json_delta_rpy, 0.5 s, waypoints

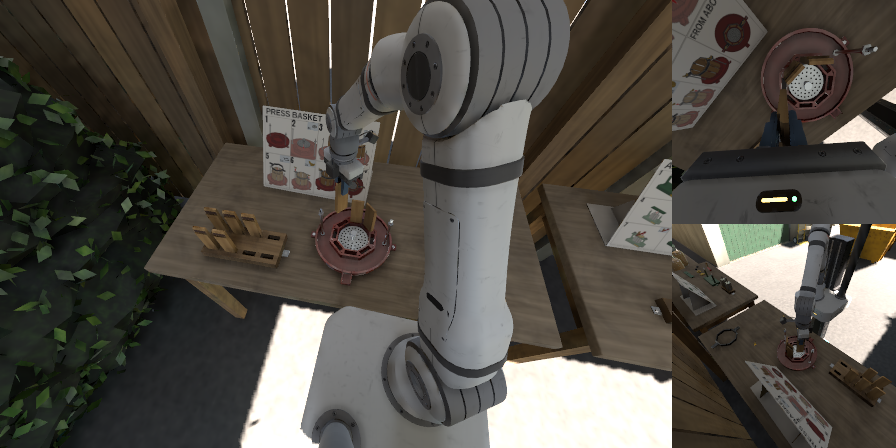R 481 258 223, 0 1 -100, -65 -76 0, 13. Base. Camera -7 165 784, 54 12 -83, 22 -98 0

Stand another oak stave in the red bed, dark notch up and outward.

{"arm": {"position": {"x": 4.4, "y": -5.4, "z": -65.0}, "rotation": {"roll": 0.0, "pitch": -0.5, "yaw": -2.5}, "grip": 0.00}}
